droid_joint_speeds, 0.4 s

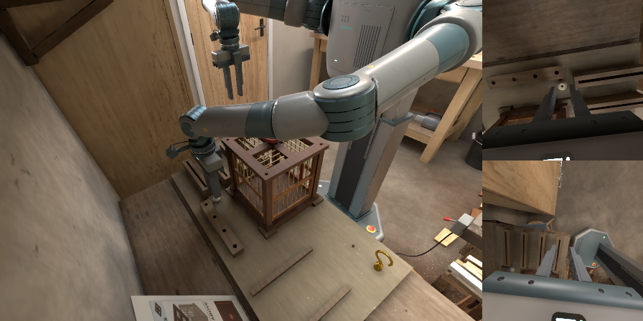R joints 108 51 -103 129 -81 83 -18, 470 -233 246, 0 0 -100, -100 -7 0, 32. L joints 85 10 -101 66 90 -77 -119, 706 22 74, 0 0 -100, 6 -100 0, 35. Torso joints 792. Base. Camera 826 526 623, -31 -69 -65, -87 48 -9

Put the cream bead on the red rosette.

[0.00, 0.00, 0.00, 0.00, 0.00, 0.00, 0.00, 0.75, -0.06, -0.03, -0.06, -0.07, -0.01, 0.08, -0.01, 0.73, 0.000, 0.000, 0.000, 0.000]
